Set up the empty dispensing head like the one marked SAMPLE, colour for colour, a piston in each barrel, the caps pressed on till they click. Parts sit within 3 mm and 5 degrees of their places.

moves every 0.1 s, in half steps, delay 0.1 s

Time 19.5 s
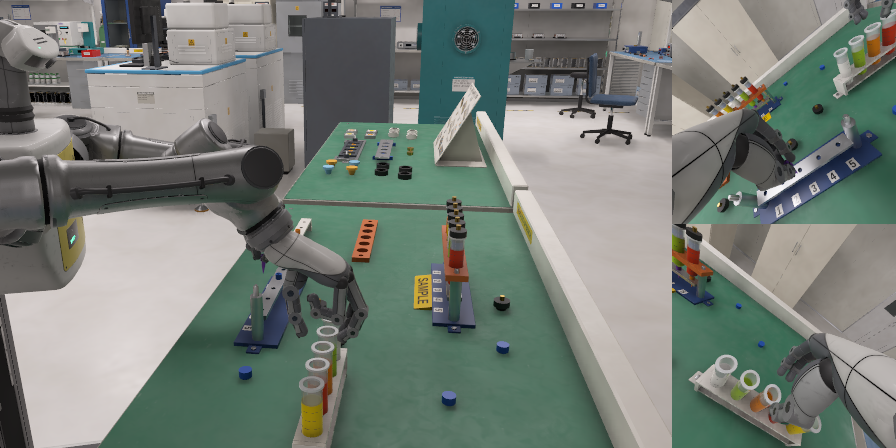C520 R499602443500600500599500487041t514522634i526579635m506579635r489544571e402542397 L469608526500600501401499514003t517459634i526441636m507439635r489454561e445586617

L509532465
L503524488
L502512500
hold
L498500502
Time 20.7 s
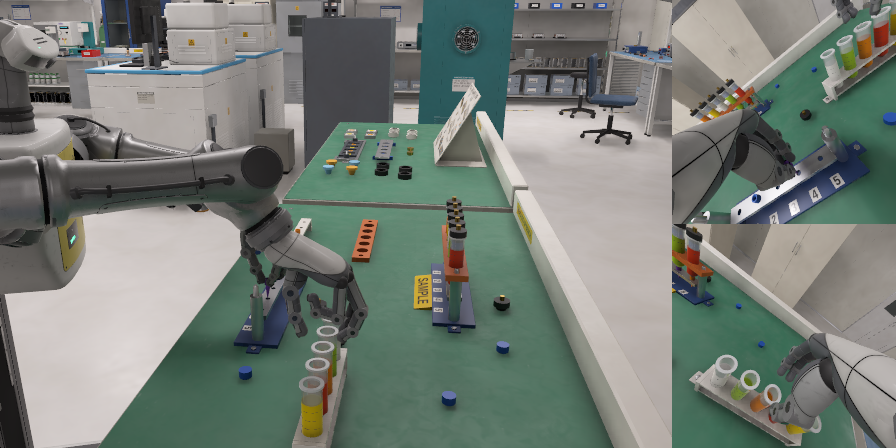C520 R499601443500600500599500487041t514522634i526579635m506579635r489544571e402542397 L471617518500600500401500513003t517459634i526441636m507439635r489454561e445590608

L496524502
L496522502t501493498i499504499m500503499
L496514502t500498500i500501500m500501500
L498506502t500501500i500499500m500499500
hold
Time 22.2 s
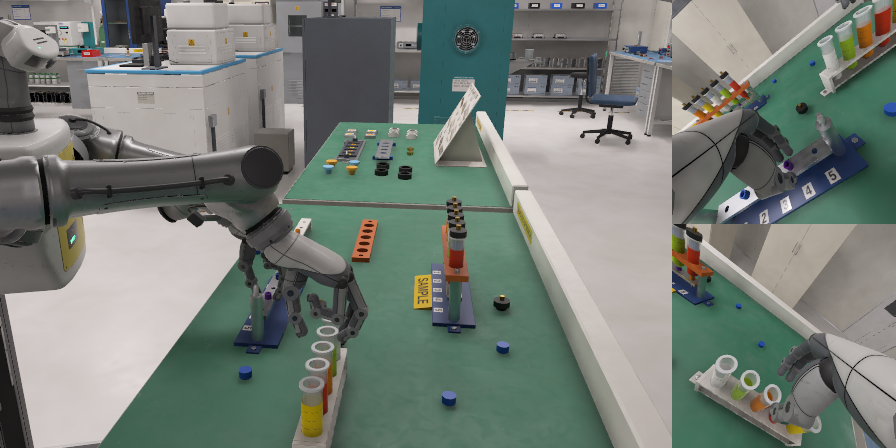C520 R499602443500600500599500487041t514522634i526579635m506579635r489544571e402542397 L471623519500600499401500513024t515469634i526429636m507429635r489456570e444594609

L499440532
L502434556
L502442578
L503456592
L504468600
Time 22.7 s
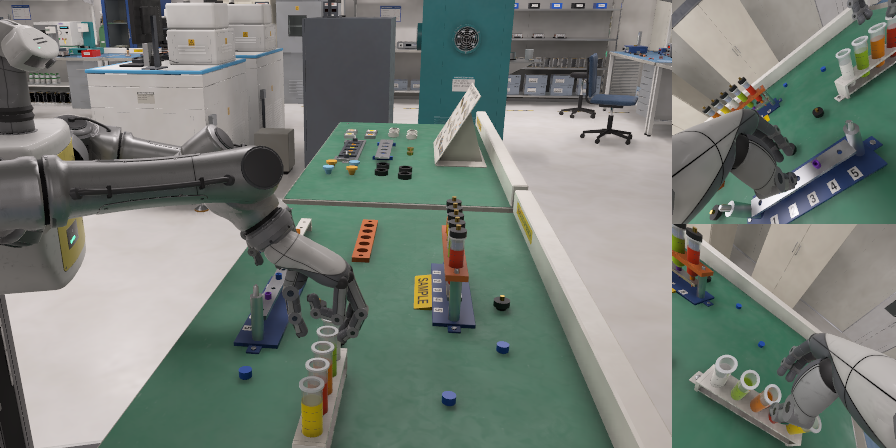C520 R499602443500600500599500487041t514522634i526579635m506579635r489544571e402542397 L472609529500600499401501513024t515469634i526429636m507429635r489456571e444588618

L504474602
L504476604
L504476604
L504480604
L504486604
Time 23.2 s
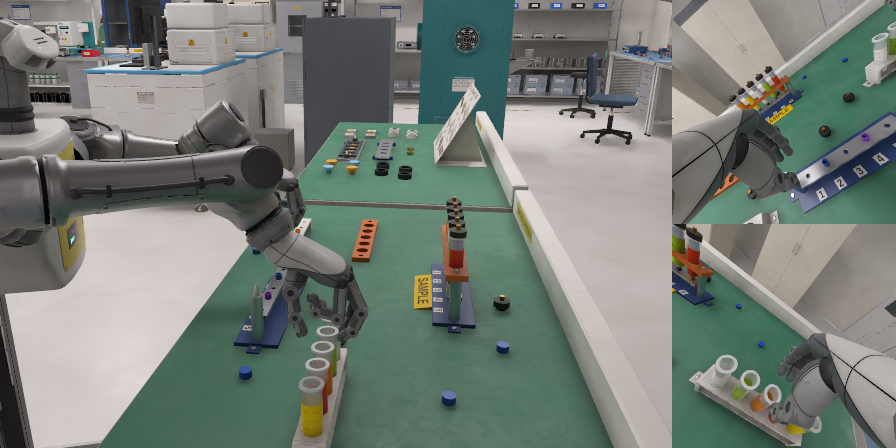C520 R499601443500600500599500487041t514522634i526579635m506579635r489544571e401542397 L473602556500600499401500513024t515469634i526429636m507429635r489456571e437587641

L505494606
L504504604
L504518600
L503536592
L502558576
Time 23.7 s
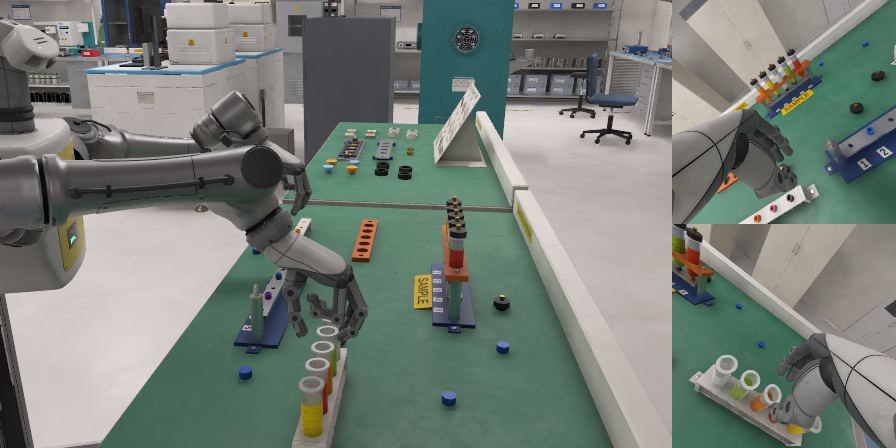C520 R499601443500600500599500487041t514522634i526579635m506579635r489544571e401542397 L475602583500600499401500513024t515469634i526429636m507429635r489456571e421589663

L501572554
L499570530
L497556512
L498532502
L498512500
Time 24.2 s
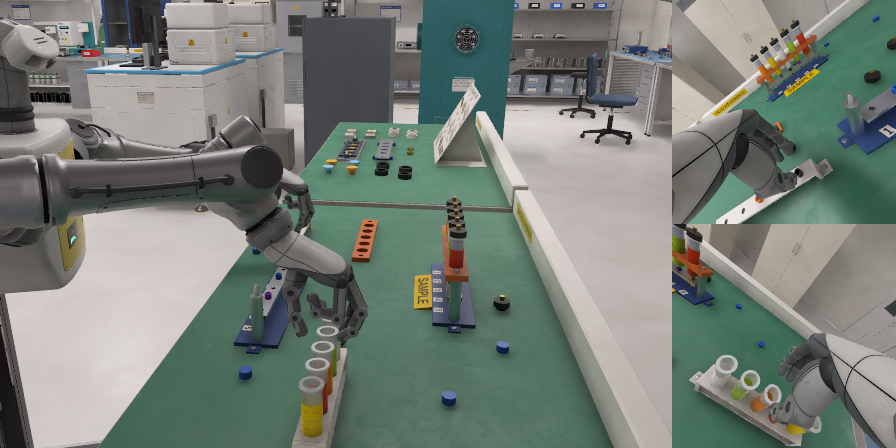C520 R499601443500600500599500487041t514522634i526579635m506579635r489544571e401542397 L476619595500600499401500513024t515469634i526429636m507429635r489456571e409599672

L498502502
hold
hold
hold
L498504500
L496518500502500500500
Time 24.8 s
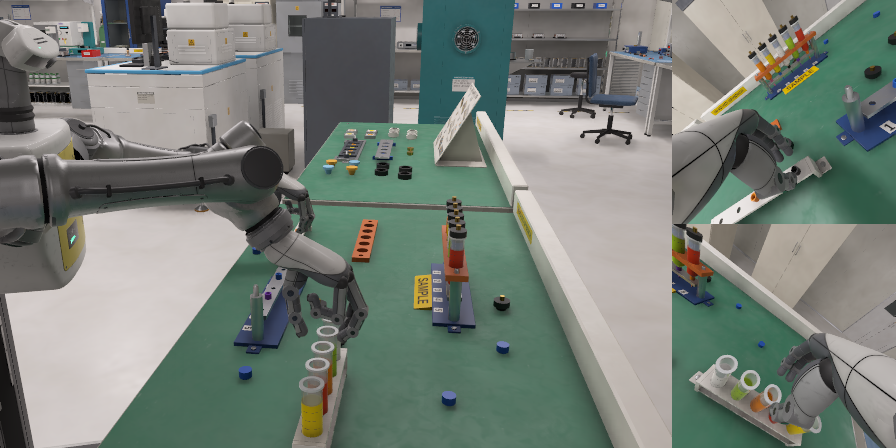C520 R499601443500600500599500487041t514522634i526579635m506579635r489544571e401542397 L476620595500600500401500513024t515469634i526429636m507429635r489456571e408600672

L496530502t500498500i500505499m500502500
L498528502t501495500i500507499m500505500
L498518502i500506500
L498510502t501496500i499505500m500505500
Lt501496500i499505500m500505500
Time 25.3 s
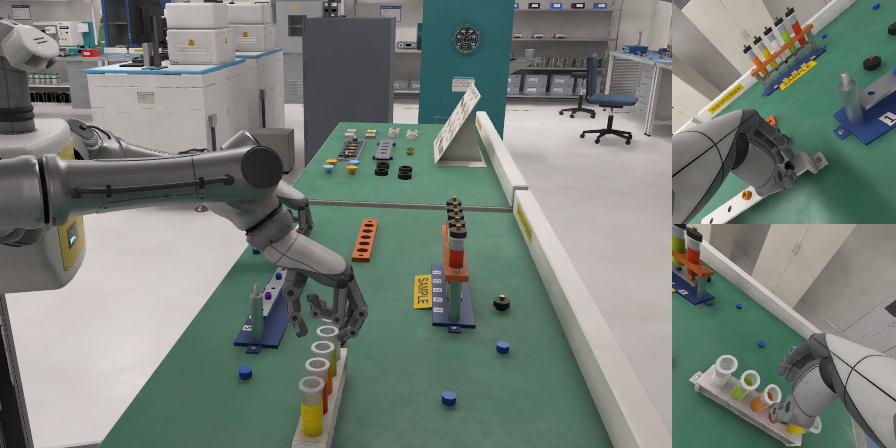C520 R499601443500600500599500487041t514522634i526579635m506579635r489544571e401542397 L476626595500600500401500513015t516465634i526435635m507433635r489456571e407604671

Lt501496500i500506500m500505500
L498498500500502500500t501496500i500505500m500505500
Lt500501500i500500499m500505500
Lm500506500
Lt501495499i499504499m500502499
